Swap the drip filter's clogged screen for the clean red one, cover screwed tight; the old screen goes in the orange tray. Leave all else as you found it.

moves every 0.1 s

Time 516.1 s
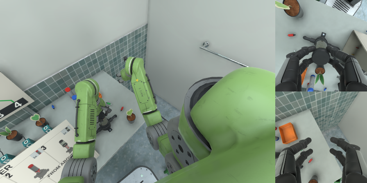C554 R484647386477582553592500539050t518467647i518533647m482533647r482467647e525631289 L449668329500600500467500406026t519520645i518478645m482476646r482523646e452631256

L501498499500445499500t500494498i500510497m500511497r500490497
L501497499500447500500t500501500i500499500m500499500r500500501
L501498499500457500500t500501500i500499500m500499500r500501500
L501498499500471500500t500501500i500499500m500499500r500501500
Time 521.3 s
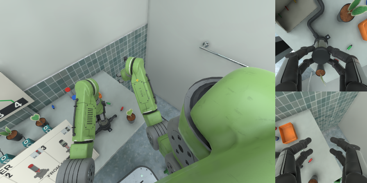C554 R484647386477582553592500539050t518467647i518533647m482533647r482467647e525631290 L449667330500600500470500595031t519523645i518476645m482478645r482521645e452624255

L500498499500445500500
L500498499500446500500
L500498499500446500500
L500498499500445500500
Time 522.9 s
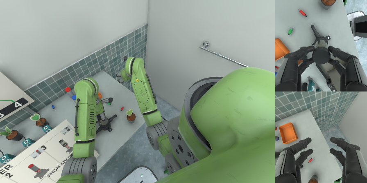C554 R484647386477582553592500539050t518467647i518533647m482533647r482467647e525631290 L448667330500600500536500407035t519525646i518474646m482476645r482525646e452631257

L501499499500495500500t500501500i500498500m500498500r500501500
L501499498500518500500t500503500i500496500m500497500r500502500
L501499498500538500500i500497500m500497500
L500499499500550500500i500499500m500498500
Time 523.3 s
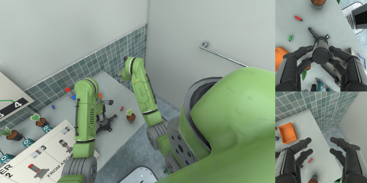C554 R484647386477582553592500539050t518467647i518533647m482533647r482467647e524631290 L449666330500600500502500400041t519528646i518471646m482473646r482527646e452631257

L500500499500554500500t500499500
L499499499501555500500
L500499498501555500500m500501500
L500499498500555500500
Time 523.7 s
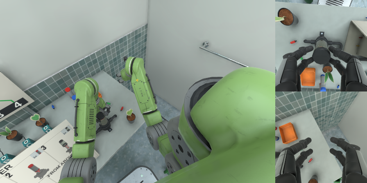C554 R484647386477582553592500539050t518467647i518533647m482533647r482467647e524631290 L449667330500600501427501431040t519527646i518471646m482473646r482527646e452630257

L500500499500555500500m500500499
L500499499500555500500t500501500m500499500
L500499498500555500500m500499500
L500499499500555500500
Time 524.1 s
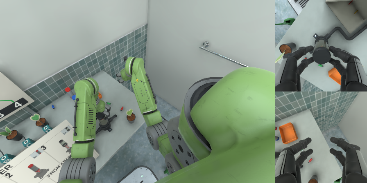C554 R484647386477582553592500539050t518467647i518533647m482533647r482467647e524631290 L449667330501600500400501508040t519528646i518471646m482472645r482527646e452628256

L499500498500554500500
L500499498501554500500i500499500m500499500r500502500
L500499498501555500500t499502501m500498501r500503501
L500499499500555501500i500498501m500497501
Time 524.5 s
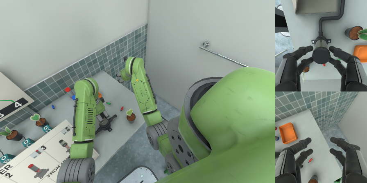C554 R484647386477582553592500539050t518467647i518533647m482533647r482467647e524631290 L449667330500600500439500579042t519529646i518471646m482471646r482529646e452626256

L500499499500555500500
L500499499501555500500t500501500r500501500
L500499498501554500500t500501500r500501500
L499499498500555500500
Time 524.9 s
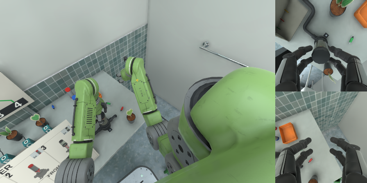C554 R484647386477582553592500539050t518467647i518533647m482533647r482467647e524631290 L449667330500600500518500598045t518530646i518469647m482470646r482530647e452623255

L499500498500555500500
L500499499501555500500
L500499499501554500500
L500499499500552500500t500498500i500503500m500502500r500497500
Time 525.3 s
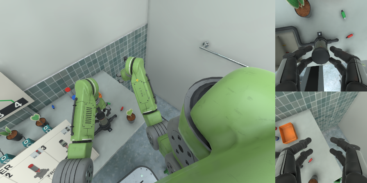C554 R484647386477582553592500539050t518467647i518533647m482533647r482467647e524631290 L449666330500600500585500553045t518531646i518469647m482470646r482530647e452620254

L500500498500543500500t500492500i500509500m500508500r500491500
L500499498501531500500t500498500i500504499m500503500r500496499
L500499499501516500500t500489497i500516495m500516496r500484495
L500499499500505500500t500482493i500528489m500528489r500473489
